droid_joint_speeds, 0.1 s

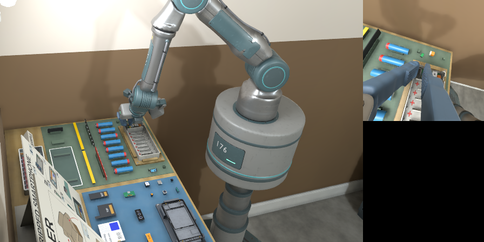R joints 31 46 124 -87 37 -16, 339 -359 50, -22 -56 -80, -93 36 0, 12. Torso joints 284. Base. Camera 1198 659 958, -63 -55 -55, -71 69 13

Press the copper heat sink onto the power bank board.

[0.06, -0.08, 0.20, -0.22, -0.01, 0.19, 0.87, 0.001, 0.000, 0.000, 0.00]
